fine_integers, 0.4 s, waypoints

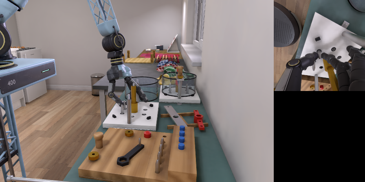R 493 247 61, 17 -12 -98, 91 40 11, 7, tips 0 -15 175, 30 95 176, 0 16 178, -30 99 175. Camera 731 -689 406, -18 94 -29, 98 18 -1
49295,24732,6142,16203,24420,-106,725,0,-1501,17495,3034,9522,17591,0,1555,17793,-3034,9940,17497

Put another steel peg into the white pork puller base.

49297,24758,6005,16199,24444,-131,1448,0,-2095,17508,3034,9722,17491,0,2068,17801,-3034,10139,17397
